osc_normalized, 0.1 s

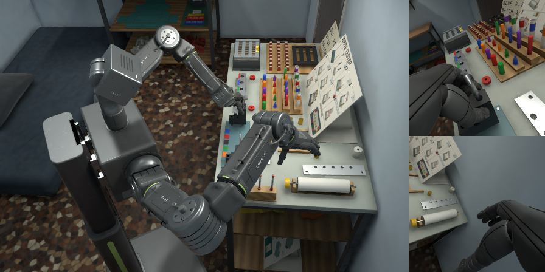R 466 -326 390, 0 0 -100, 100 0 0, 81, tips 13 -10 103, 18 89 104, 3 90 105, -11 90 102, -24 88 86. L 580 175 110, 31 -18 -93, -52 -85 0, 16, tips 12 -24 104, 20 -53 106, 4 -53 106, -8 -36 47, -18 -35 43. Base. Camera 3 -847 1190, 25 64 -72, 90 -43 -7

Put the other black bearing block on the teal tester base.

[0.000, 0.000, 0.000, 0.000, 0.000, 0.000, -1.00, 0.000, 0.000, 0.000, 0.000, 0.000, 0.000, 0.000, 0.000, 0.000, 0.000, 0.000, 0.000, 0.000, 0.000, 0.000, -0.004, 0.004, -0.006, 0.000, 0.000, 0.000, 0.96, 0.000, 0.000, 0.000, 0.000, 0.000, 0.000, 0.000, 0.000, 0.000, 0.000, 0.000, 0.000, 0.000, 0.000, 0.000, 0.000, 0.000, 0.000]
